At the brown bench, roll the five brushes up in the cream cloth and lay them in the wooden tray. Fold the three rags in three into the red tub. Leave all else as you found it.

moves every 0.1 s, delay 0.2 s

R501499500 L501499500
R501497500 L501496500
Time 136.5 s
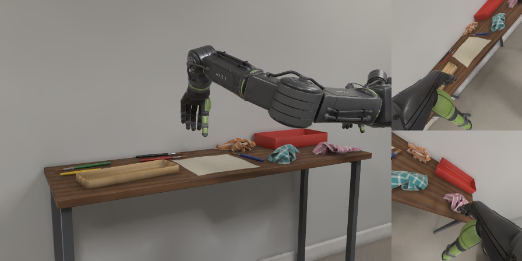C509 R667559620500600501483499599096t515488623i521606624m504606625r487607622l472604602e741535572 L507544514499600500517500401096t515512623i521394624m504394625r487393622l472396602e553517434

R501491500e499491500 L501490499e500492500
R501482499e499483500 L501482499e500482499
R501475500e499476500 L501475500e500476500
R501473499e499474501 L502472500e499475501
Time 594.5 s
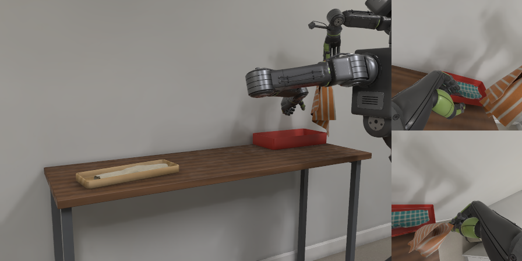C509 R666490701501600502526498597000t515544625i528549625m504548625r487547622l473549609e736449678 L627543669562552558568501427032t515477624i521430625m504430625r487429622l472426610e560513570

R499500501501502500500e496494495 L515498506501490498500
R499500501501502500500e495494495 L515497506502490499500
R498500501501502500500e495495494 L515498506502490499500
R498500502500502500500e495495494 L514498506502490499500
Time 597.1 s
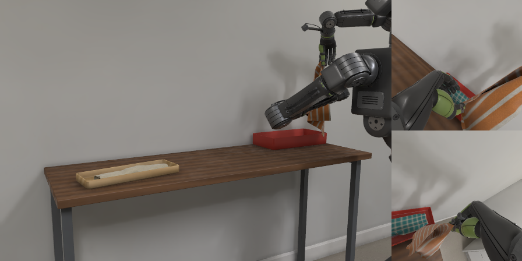C509 R662491704502600505536494593000t515544625i528549625m504549625r487547622l473549609e729444672 L645541680528542586595500469030t515476624i521430625m504431625r487430622l472427610e589547610

L505504509502499499500t500491498i500504499m500503499e510510499
L505504509t499506501i500499500m500500501e510509499
L504504509501499500500m500499501e509509499
L502504509501499500500e509508499
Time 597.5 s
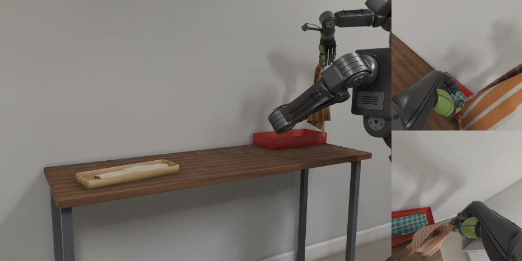C509 R663491704502600505536494593000t515544625i528549625m504549625r487547622l473549609e729444672 L646542684528540587595500470019t515467623i521433625m504433625r487431622l472429610e593551610

L501504510502499499500t500503501e507508498
L499503510e506507498
L498502509e505506497
L498501509501500500500e504505497
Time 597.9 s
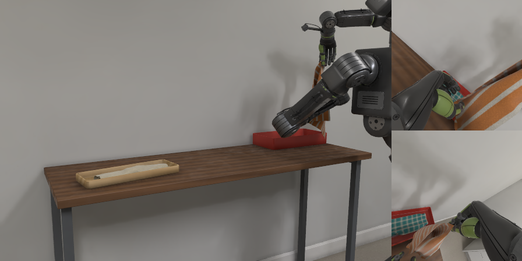C509 R663491704502600505536494593000t515544625i528549625m504549625r487547622l473549609e729444672 L647545689527539588596500471028t515475624i521431625m504432626r487431622l472429610e596554609

L498500507
L499501504
L500500501
L500499500
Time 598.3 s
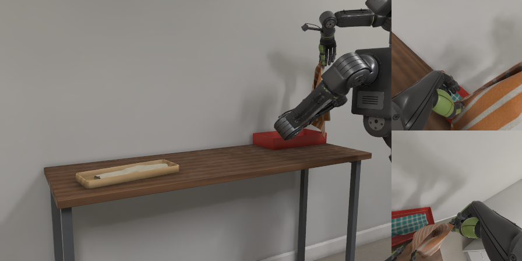C509 R663491704502600505536494593000t515544625i528549625m504549625r487547622l473549609e729444672 L646545693526538589596500471028t515475625i521431625m504431626r487431622l472429610e597556608

hold
hold
hold
hold
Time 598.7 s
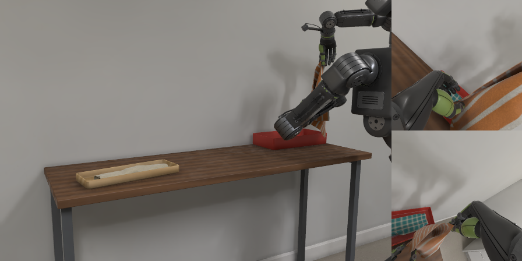C509 R663491704502600505536494593000t515544625i528549625m504549625r487547622l473549609e729444672 L646545693527538589596500471028t515475625i521431625m504431626r487431622l472429610e597556608

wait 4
L502499499t500494500i500504501m500506500r500505500l500506500
L503499500
L504500500t500494500i500505500m500506500r500506500l500506500
L504500500t500495500i500507500m500506500r500506500l500506500
L504499500t500495500i500507500m500506500r500505500l500506500
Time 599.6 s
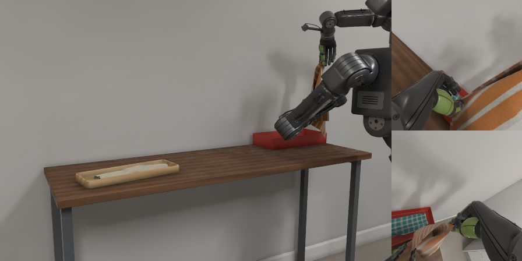C509 R663491704502600505536494593000t515544625i528549625m504549625r487547622l473549609e729444672 L647545693527538589596500471018t515469625i521435626m504437626r487436622l472435610e598556609

L503499500501500500500t500495500i500506500m500506500r500506500l500507500
Lt500495499i500507499m500506499r500506500l500507499
Lt500495500i500507500m500506500r500506500l500507499
Lt500495500i500506500m500506500r500506500l500506500
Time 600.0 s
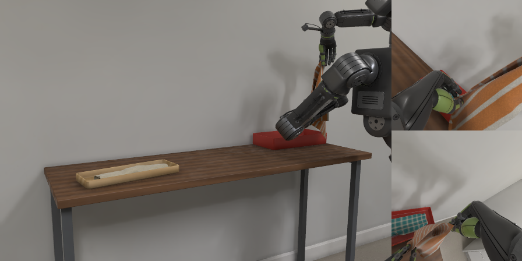C509 R663491704502600505536494593000t515544625i528549625m504549625r487547622l473549609e729444672 L648546694527537589596500471004t515464624i521443626m504444626r487443622l472443610e599556609

Li500506499m500505500r500506500l500505500
Lt500494500i500507498m500506499r500506500l500504500
Lt500493499
Lt500494499i500503499m500502499
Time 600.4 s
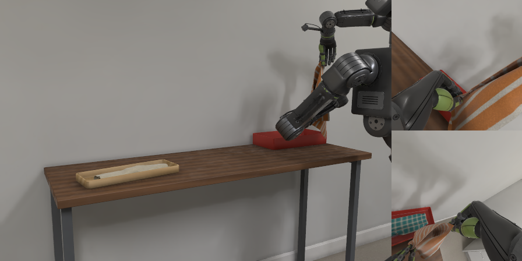C509 R663491704502600505536494593000t515544625i528549625m504549625r487547622l473549609e729444672 L648546694527537589596500471000t515462625i521448626m504450626r487451622l472450609e599556609

Lt501487495i499508497m500505497
Lt502478491i498512495m501507496
Lt503472488i498515494m501508496
hold
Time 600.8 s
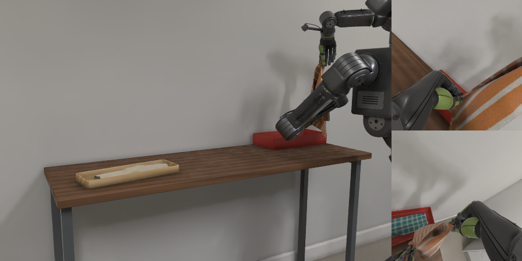C509 R663491704502600505536494593000t515544625i528549625m504549625r487547622l473549609e729444672 L648546694527537589596500471000t515461625i521450625m504452626r487453622l472451609e599556609

hold
hold
hold
hold
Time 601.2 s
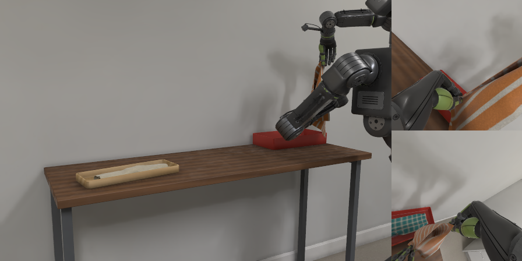C509 R663491704502600505536494593000t515544625i528549625m504549625r487547622l473549609e729444672 L648546694527537589596500471000t514461625i520450625m504452626r487453622l472451609e599556609

hold
hold
hold
hold
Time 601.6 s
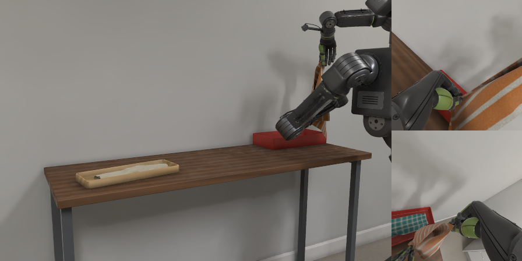C509 R663491704502600505536494593000t515544625i528549625m504549625r487547622l473549609e729444672 L648546694527537589596500471000t514461625i520450625m504452626r487453622l472451609e599556609

hold
R501499499 L499498498499500501500
R501499499500499500500 L498498497498501502500
R502500499500498500500 L496497496498502502500
R502500499500497500500 L494497496497502503500
R502500499500496500500 L493496495496503504500
